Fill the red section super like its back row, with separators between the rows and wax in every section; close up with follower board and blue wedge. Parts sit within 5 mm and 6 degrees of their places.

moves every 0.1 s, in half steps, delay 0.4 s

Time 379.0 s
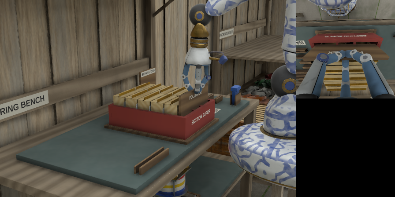C515 R542585586496600501412497453005t500492645i506502645m485508646e617490569

R506508497504500509500
R506510497506500509500
R506510497506500509500
R504510497506500509500i487495492
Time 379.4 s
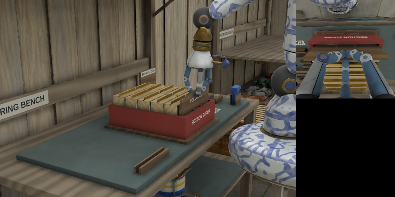C515 R543587585493600505412496453005t500492645i506502645m485508646e620490568

R502510498506500509500
R502510498
R500506500503500504500m515492492
R500502500
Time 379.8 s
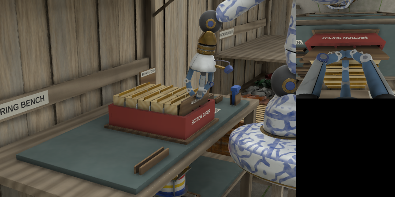C515 R543589584486599508412492453005t500492645i506502645m485508646e624490567

R500498500500500500500
R500498500
hold
R502500498t500505498i492497496m509495496
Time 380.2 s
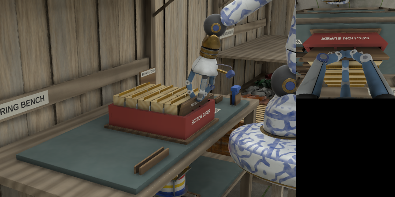C515 R543591584482598511413489452005t500492645i506502645m485508646e626490566

R504498497t500501499i499499499m502499499
R506498497t500499500i501500500m499500500
R506498497t500499500i501501500m499501500
R506494497t500498500i502501500m499501500
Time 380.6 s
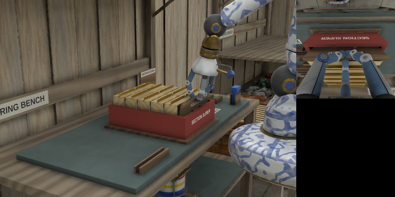C515 R543591584482598511413489452005t500492645i506502645m485508646e626490566

R504488499t500498499m499501499
R502482500t500497500i503502500e511500506
R500478500t500490501i511507501m494504499
R498476500t500484501i516510501m489507500
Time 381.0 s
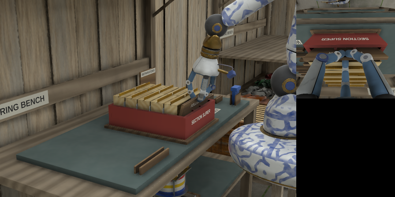C515 R544591584482598511413489452010t500490646i507503646m482510647e627491566

R500472500t500481501i518512501m486509500
R500472500t500481500i518511500m485509500
Rt500485500i514509500m488507500
Rm494503500
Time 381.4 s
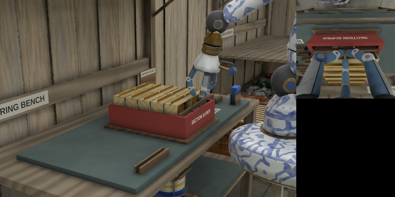C515 R545587584482598511413489452018t500485646i511505646m480511646e629491566

Rm499500500
Rm502499500
R506500509500504500500
R520500529498510500500
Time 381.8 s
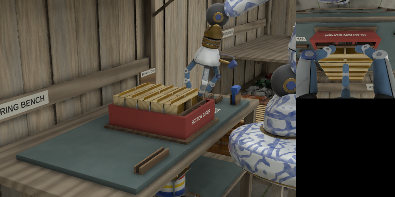C515 R545582584482598511413489452063t500462646i532518647m464521647e631491566

R534502553496520503500
R548504572494528503500
R557504585494532503500
R562504590494534503500
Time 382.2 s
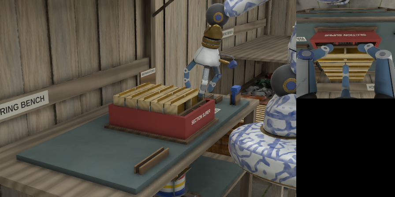C515 R545582584482598511412489453069t500458646i536521647m463521647e631491566

R562504590494534503500
R562504592494536501500
R560504591496536501500
R560504591496534501500
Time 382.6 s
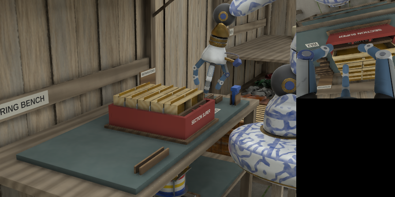C515 R552583596482598511407486467068t500458646i536521647m463521647e637492564

R562506592494534501500
R560506593494536503500
R560504591496536503500
R562504590496536501500
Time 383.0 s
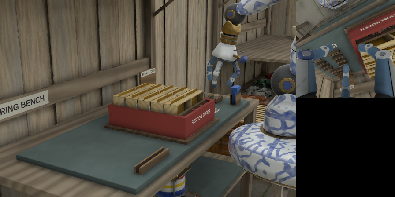C515 R566584617482598510402482495068t500458646i536521647m463521647e637493563

R562504592496534501500
R560506593494534501500
R557512587496532501500
R546528573498526500500
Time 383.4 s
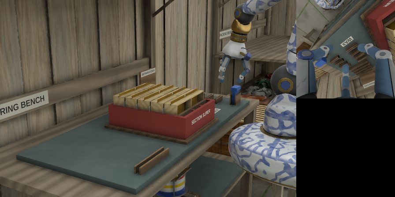C515 R579585636482598510404480520068t500458646i536521647m463521647e630491567

R537542554498518500500
R523550536
R514546522
R506526509
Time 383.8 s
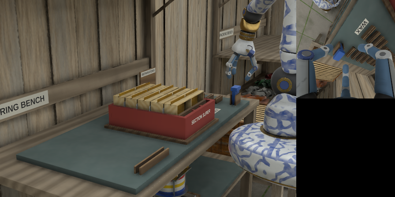C515 R591586654482598509412480544068t500458646i536521647m463521647e616490577

hold
hold
R498504502502502500500
R497510507
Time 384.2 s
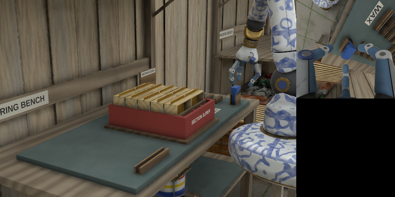C515 R597596663483598509416480551068t500458646i536521647m463521647e604492588

R497512507500504500500
R497512507
R499516504
R500520502t500502500i498499500m502498500
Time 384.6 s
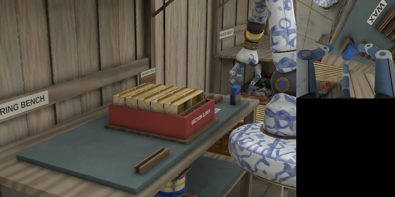C515 R597597663483598510416480551068t500458646i536521647m463521647e603492588

R500516500t500508500i493496500m507496500
R500510498t500512500i490494500m510494500
R500506500t500512500i490494500m511494500
R500502500t500512500i501500500m500501500
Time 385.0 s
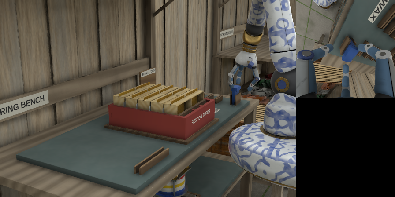C515 R596600665483598511417480552068t500458646i536521647m463521647e601493591

Rt500512500m499501499
Rt500500499i494498498m506498498
Rt500499498i489495497m511494497
Rt500501497i486493496m515492496
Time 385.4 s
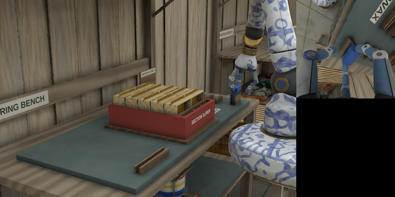C515 R596603665483598511417480552052t500469646i531517647m469517647e600494592

Rt500504498i486494496m515493496
Ri486495496
hold
hold
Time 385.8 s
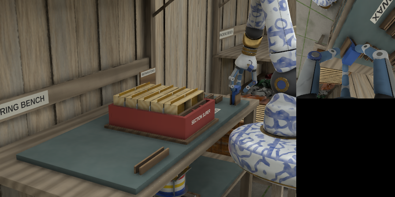C515 R596603665483598511417480552047t500476645i531516646m469516647e600494592

R502476500
R499454496
R490444481
R479446463
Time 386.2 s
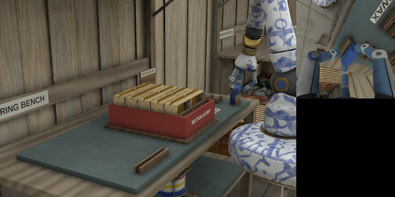C515 R596603665483598511417480552043t500479644i531514646m470514646e600494592

R465454441
R453464421
R447468412500498502500
R447468410
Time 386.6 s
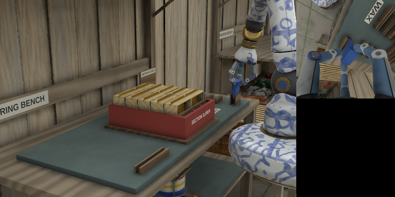C515 R595594662483598511417480552042t500479644i531512646m470512646e604492587

R449468410
R447468410
R447472410498498500500
R444476409
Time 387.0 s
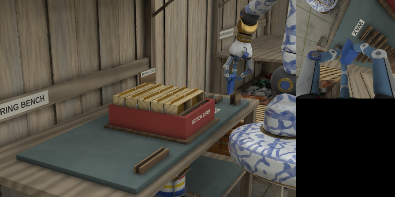C515 R585586646483598512417479552042t500479644i531512646m470512646e622490573

R442482407
R442490405
R442496407
R442498407
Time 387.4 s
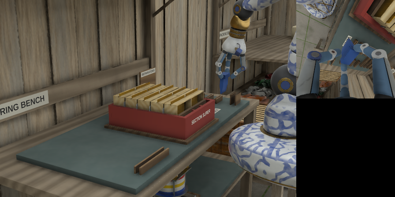C515 R575580628483598512417479551042t500479644i531512646m470512646e635492563

R442500405
R442500407
R445502415496498503500
R450504426494498503500
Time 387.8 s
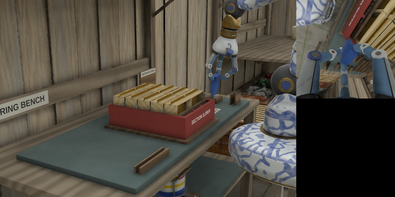C515 R563578608483598512416479551042t500479644i531512646m470512646e639494559

R460506448491498506500
R470506471487500506500
R481506485487500506500
R490504492
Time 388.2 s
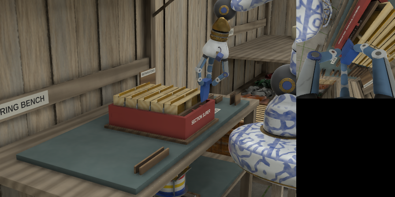C515 R553578592483598512416479551042t500479644i531512646m470512646e637493559

R495502495496498503500
R498500498
hold
hold
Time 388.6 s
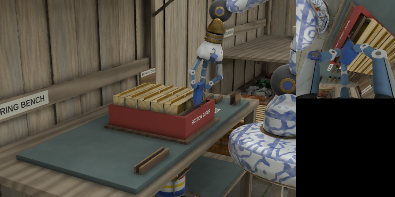C515 R547579584480598506417480552042t500479644i531512646m470512646e634492561

hold
R500504502500502498500
R498508502499504496500
R496510503497504496500
R498510500
